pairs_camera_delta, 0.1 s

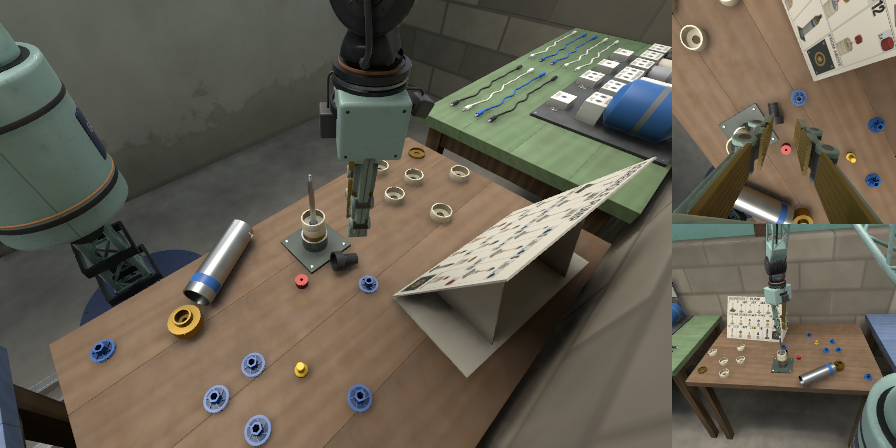R 36 -14 550, -2 66 75, 6 75 -66, 34. Camera 584, 0 -67 -74

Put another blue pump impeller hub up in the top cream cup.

position x=+19 y=+48 z=+24 rotation rx=-0.8 ry=-2.7 rz=-4.9
